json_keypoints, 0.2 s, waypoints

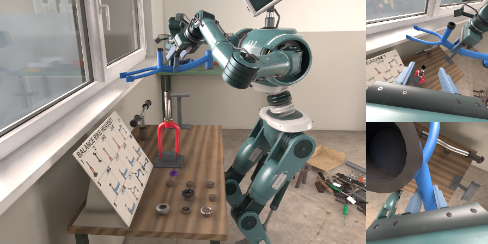R 410 -206 395, 10 3 -99, 36 -93 1, 31. L 422 26 492, 41 -65 -64, -84 -54 1, 60. Base. Camera 562 1264 662, -12 -93 -34, -99 14 -2
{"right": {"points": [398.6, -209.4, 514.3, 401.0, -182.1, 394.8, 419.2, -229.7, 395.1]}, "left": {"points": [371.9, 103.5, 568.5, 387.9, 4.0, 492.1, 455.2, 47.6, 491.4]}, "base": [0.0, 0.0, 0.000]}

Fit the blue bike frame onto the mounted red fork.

{"right": {"points": [406.8, -214.5, 517.7, 418.3, -204.6, 398.3, 420.2, -224.5, 398.5]}, "left": {"points": [371.1, 103.9, 568.6, 387.2, 4.4, 492.2, 454.4, 48.0, 491.5]}}
